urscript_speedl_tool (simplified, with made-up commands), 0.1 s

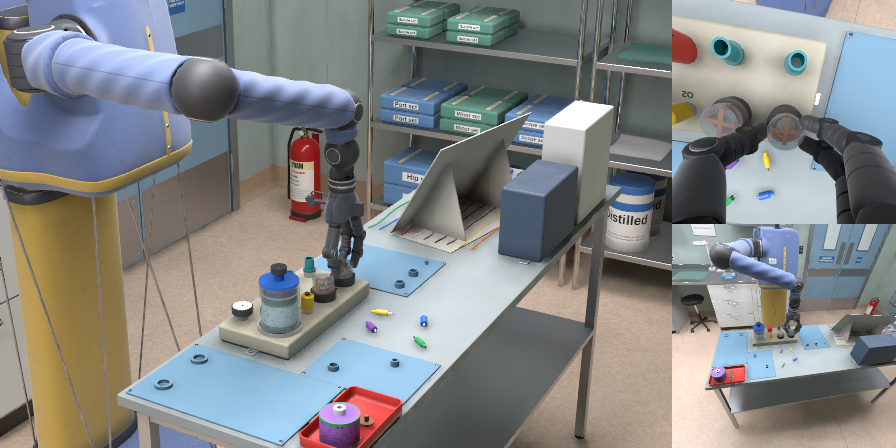R 12 999 2195, 0 100 0, 42 0 91, 39, tips 0 -31 176, 15 30 178, -15 30 178. Base. Camera 1052, 0 38 92, 100 0 0

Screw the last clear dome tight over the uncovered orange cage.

speedl(in_tool([0.002, 0.003, 0.000, 0.02, 0.02, 1.88]), a=5)
rq_move(215)
set_thumb([0.000, 0.000, 0.000])
set_index([0.000, 0.000, 0.000])
set_middle([0.000, 0.000, 0.000])
set_base([0.000, 0.000, 0.00])
